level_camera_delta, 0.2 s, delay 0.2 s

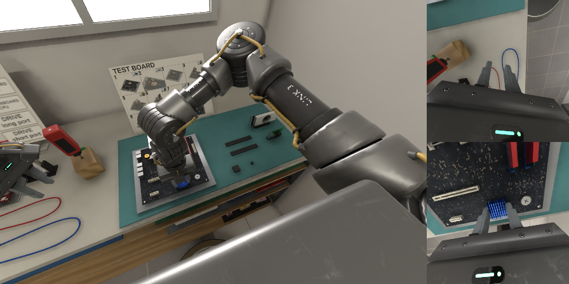R -115 526 247, 0 100 0, 93 0 37, 35. L -442 383 163, 1 100 0, -2 0 -100, 27. Base. Head -20 51. Camera 570, 0 77 63, 100 0 0

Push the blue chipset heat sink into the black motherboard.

R501499500500500500511 L500500500 B500500500 E501500
